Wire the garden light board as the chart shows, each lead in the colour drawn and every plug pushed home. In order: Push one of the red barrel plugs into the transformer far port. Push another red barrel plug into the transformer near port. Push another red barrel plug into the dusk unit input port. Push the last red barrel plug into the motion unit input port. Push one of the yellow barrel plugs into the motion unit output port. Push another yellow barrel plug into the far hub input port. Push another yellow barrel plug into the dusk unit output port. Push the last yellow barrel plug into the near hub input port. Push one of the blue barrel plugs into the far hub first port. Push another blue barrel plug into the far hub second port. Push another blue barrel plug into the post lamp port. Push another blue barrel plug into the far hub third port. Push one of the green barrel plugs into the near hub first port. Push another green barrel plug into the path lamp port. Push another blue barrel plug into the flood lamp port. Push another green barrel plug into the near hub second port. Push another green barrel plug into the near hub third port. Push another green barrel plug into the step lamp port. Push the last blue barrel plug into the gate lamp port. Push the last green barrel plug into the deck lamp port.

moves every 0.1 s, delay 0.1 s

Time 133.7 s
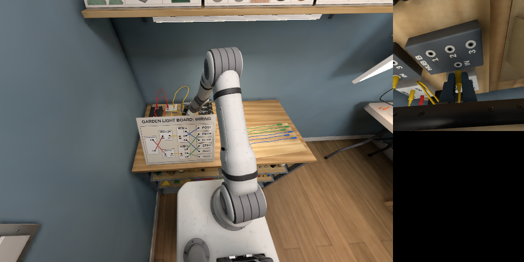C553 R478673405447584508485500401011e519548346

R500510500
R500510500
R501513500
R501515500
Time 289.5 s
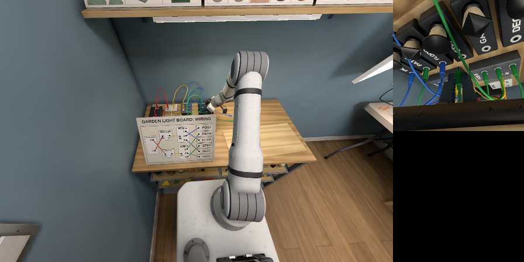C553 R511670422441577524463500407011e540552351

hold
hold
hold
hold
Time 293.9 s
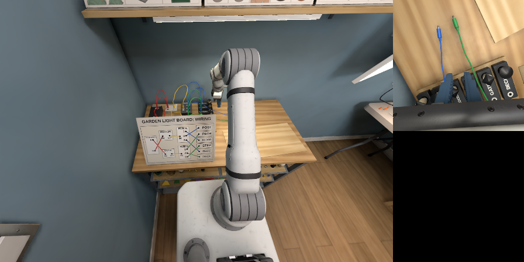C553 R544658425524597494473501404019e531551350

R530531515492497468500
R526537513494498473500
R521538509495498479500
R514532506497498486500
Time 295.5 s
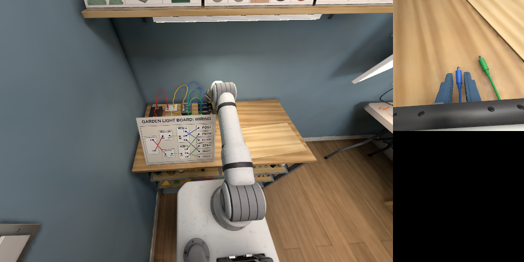C553 R569686430571568482475500403019e529589368

R504510499
R502506500
hold
hold
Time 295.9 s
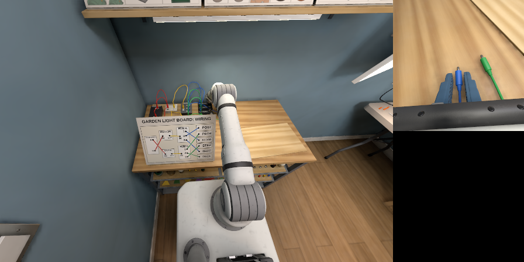C553 R570689430571568482476500403019e530591368

R500502500500500500481
hold
hold
hold
R501502501501500501500
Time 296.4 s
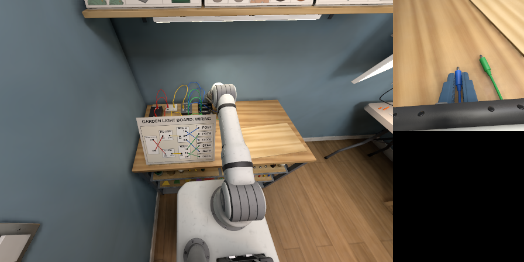C553 R570689430571568482475500403011e530592368

hold
hold
hold
R499488500502500506500
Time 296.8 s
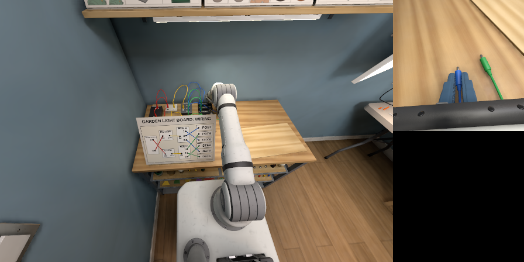C553 R570689430571568482475500403011e530591368

R496473500503500513500
R493455501506501522500
R488450501507501528500
R486450503509502531500
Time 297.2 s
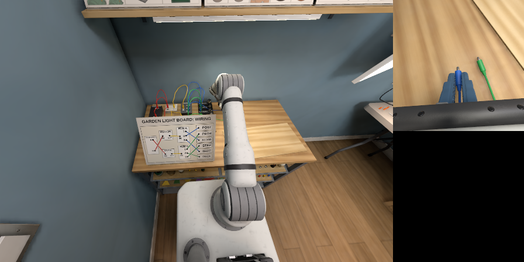C553 R568678430555582486475501403010e533578364

R483454503509502532500
R481457504509502533500
R479459505509502533500
R478462504509502533500
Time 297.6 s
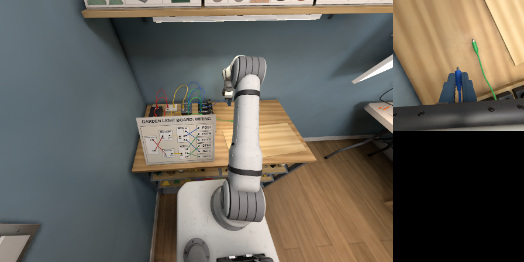C553 R561660431515599498472502404010e542557354

R476464503509503533500
R474465500510503533500
R470466494510503533500
R463469482510503531500
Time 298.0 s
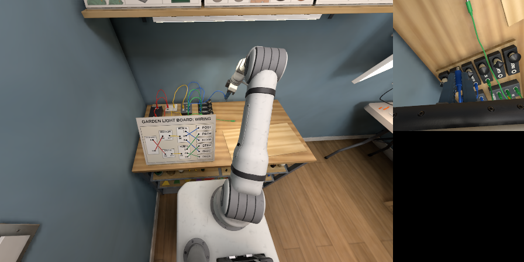C553 R550644431466593514466502406010e550546344

R458475471509503528500
R456487460507502521500
R457501455504502514500
R458517456502501509500
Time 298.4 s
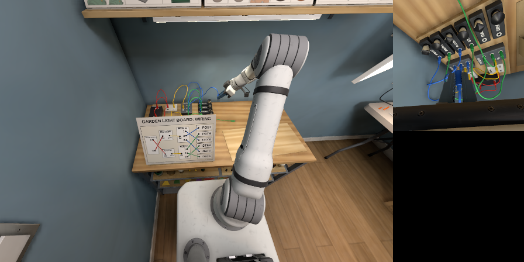C553 R535638420443579524462501407010e550537336

R459529463502501506500
R464542474
R469551484
R474552495
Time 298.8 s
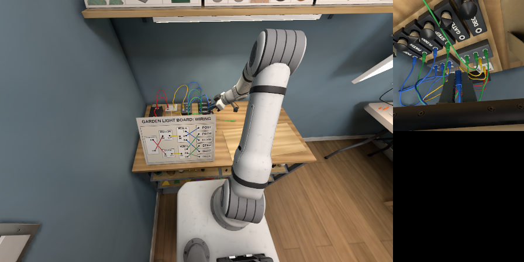C553 R519651407438574527461501408010e545534333

R479547503
R485536507
R490525506
R495512503
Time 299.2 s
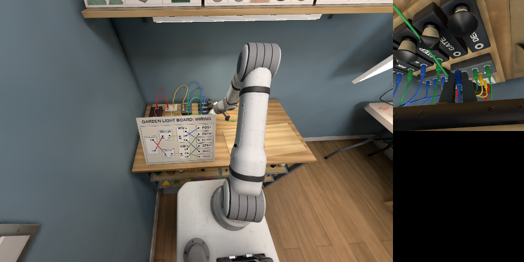C553 R511668408438574526461500408010e542544344

hold
hold
hold
hold
R500504500
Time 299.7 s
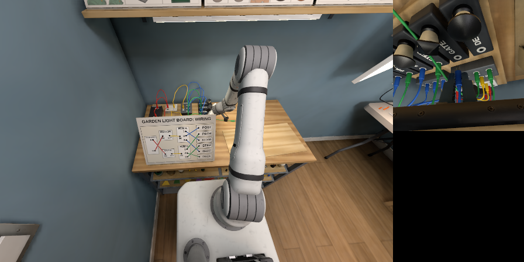C553 R511670408438574527461501408010e541547346

R500508500
R499510499
R500509499
R500509499
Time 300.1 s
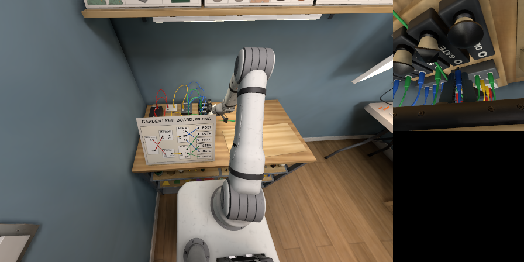C553 R510673408438574527461501408010e542548348

R500510500
R500510500
R500511500
R501513500
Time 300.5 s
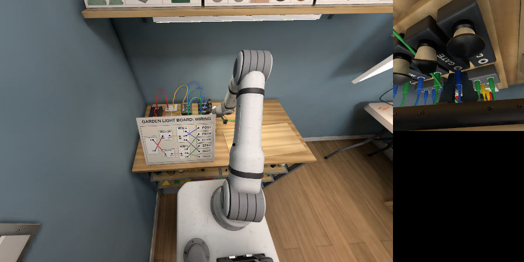C553 R510677409438573527461501408010e542552351

R501515500
R500512500
R499510500
R499506500
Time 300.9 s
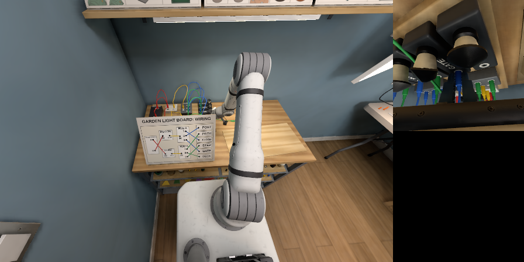C553 R510678409437572528461501408010e542553352

R500503500
R500502500
hold
hold
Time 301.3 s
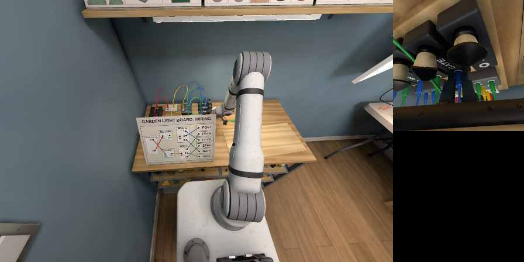C553 R510678409438573527461501408010e542552351

R500500500500500500500
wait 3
R500500500500500500510
R500500500500500500509
hold
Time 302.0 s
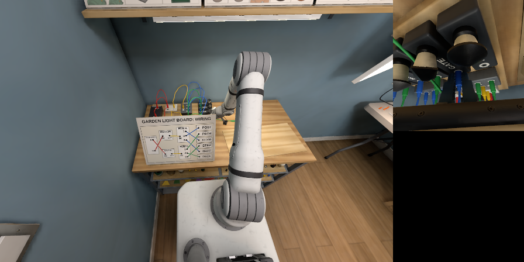C553 R511678408437573527461501408010e542552351

hold
R503495499
R511484496
R520472493499499496500
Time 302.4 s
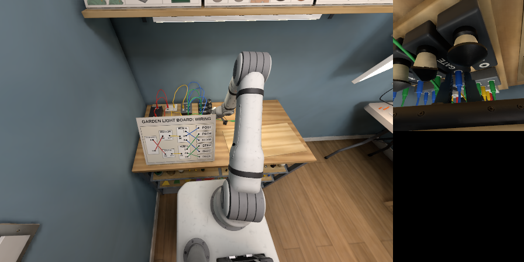C553 R511677408437573527461501408019e543550349

R531466492496495487500
R536467494493492478500
R537474497492490471500
R534482500492489468500
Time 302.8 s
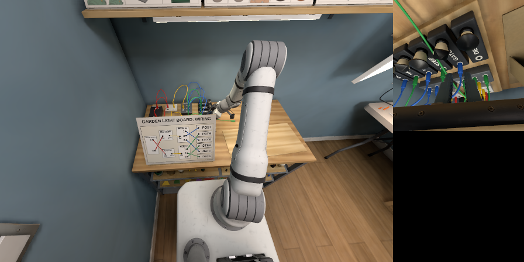C553 R521665405448583520467502406019e544541341

R532488503493489467500
R532493505493489467500
R532498505494489466500
R532502507496490466500
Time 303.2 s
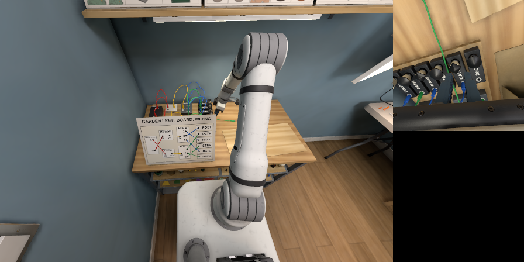C553 R535660405486599505482502402019e538537337

R532507508498490466500
R532511510499490466500
R532517511500490465500
R531523513501490466500
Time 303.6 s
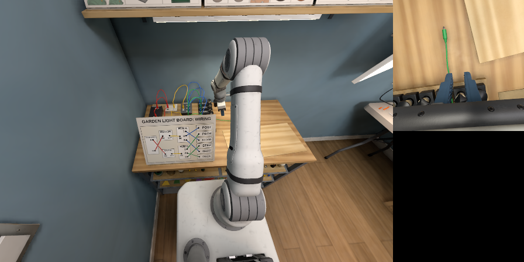C553 R549663409536593501499502400019e529544344

R529531513501491469500
R524533513501494475500
R517529510502496483500
R510521506502498490500
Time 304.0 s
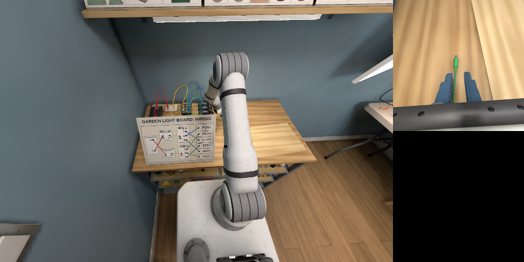C553 R559673413566575506510500400019e526555353

R505510502501499495500
hold
R500500500
hold
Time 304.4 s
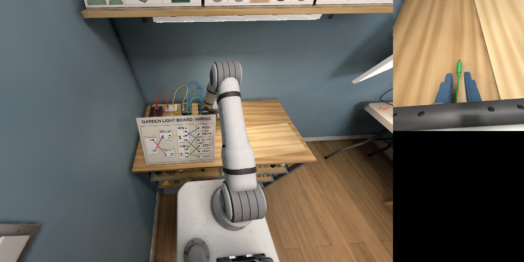C553 R562678415572569509511500401019e525562357

R501501500
R508507501500499500500
R517514502
R522518502
R520517503
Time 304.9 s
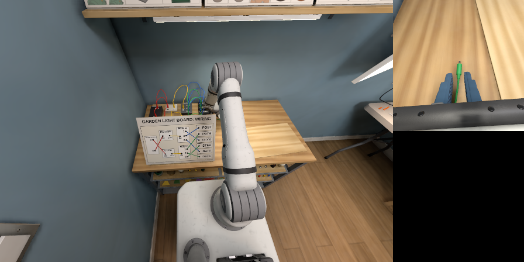C553 R565681415572569509512500401019e526564358

R514514502
R509512501
R506511500
R504510500
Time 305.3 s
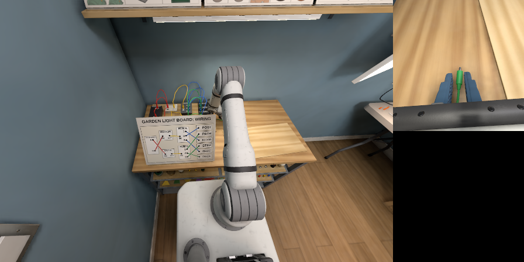C553 R572687416572569509512500401019e530568360

R502507500
hold
hold
R500502500500500500481
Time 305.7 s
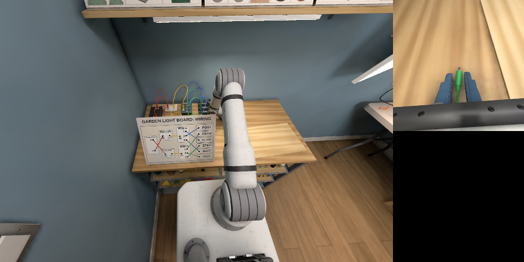C553 R573689416572568509512500401019e531571362

hold
hold
hold
hold
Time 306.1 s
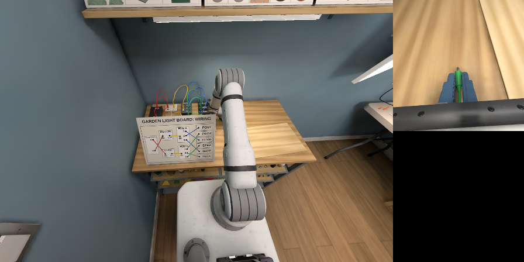C553 R573689416573568509512500401011e531571362

hold
R499488500499500506500
R497473499498500513500
R493458494497500522500
R489453487497501529500
